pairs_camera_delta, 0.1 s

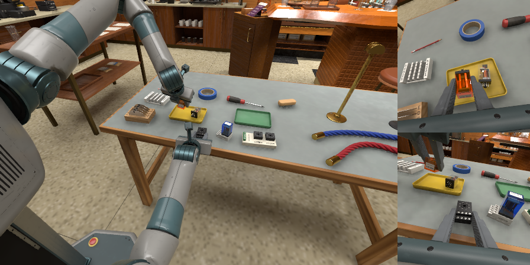R 8 13 832, 19 -24 95, 98 13 -16, 39. L -75 -144 918, 8 18 98, 94 32 -14, 34. Camera 563, -1 -77 -64

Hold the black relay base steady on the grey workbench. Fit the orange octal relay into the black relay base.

R: position x=+0 y=+0 z=+0 rotation rx=-0.1 ry=+0.0 rz=+0.1 grip=-39 | L: position x=+11 y=+5 z=-16 rotation rx=-5.7 ry=+0.4 rz=+10.5 grip=-34
